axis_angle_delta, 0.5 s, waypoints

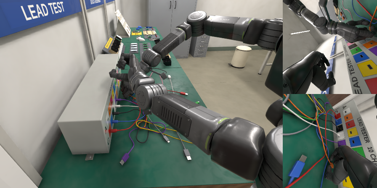R 617 -290 -1, 36 -21 -91, 58 82 4, 7, tips 17 30 106, 18 62 108, 6 43 74, -10 40 66, -22 39 59. L 656 -186 207, 89 -46 2, 45 86 -22, 10, tips 18 -29 106, 17 -65 108, 6 -43 74, -10 -41 66, -22 -39 60. Base. Camera 572 330 431, -3 -83 -56, -100 5 -2

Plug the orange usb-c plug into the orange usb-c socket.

right position: 0.1 0.1 -0.1; rotation: 0.53 -0.73 -0.43 3.0; gripper: 0.7; thumb: 0.1 0.0 -0.1; index: 0.0 0.2 0.1; middle: 0.0 0.0 0.1; ring: 0.0 0.0 0.1; little: 0.0 0.0 0.1
left position: 0.0 0.0 0.0; gripper: 0.9; thumb: 0.0 0.1 0.0; index: 0.0 0.1 0.0; middle: 0.0 0.0 0.0; ring: 0.0 0.0 0.0; little: 0.0 0.0 0.0
base: 0.0 0.0 0.0
